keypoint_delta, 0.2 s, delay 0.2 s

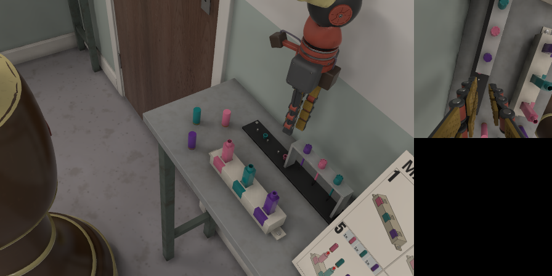R 220 598 569, 0 100 0, -63 -1 -77, 19. Base. Camera 729, 5 76 65, 100 -7 0

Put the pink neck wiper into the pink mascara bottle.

R501556506504500501501501503 B500500500
